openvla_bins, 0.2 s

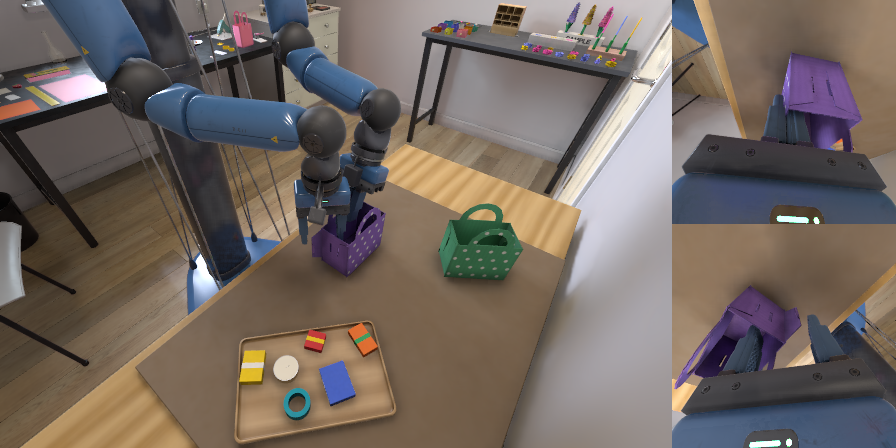R -28 20 633, -3 71 70, -99 8 -11, 60. L 29 -22 695, -24 85 46, 76 46 -45, 5. Base. Camera 552, 2 -72 -69

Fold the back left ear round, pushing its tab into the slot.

134 130 127 126 127 129 137 128 128 128 128 128 128 16 128 128 128
